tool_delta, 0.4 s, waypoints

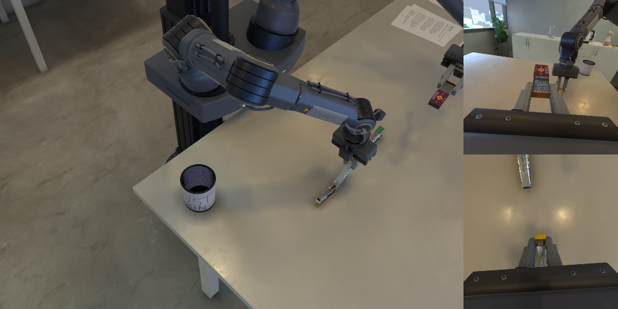R 332 1105 821, 12 99 12, 71 0 -70, 17. L 571 924 934, -62 18 -76, -77 -1 63, 29. Base. Camera 1923, 0 79 61, 100 0 0

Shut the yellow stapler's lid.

R477500482500544500493 L500500500500500500494 B500500500
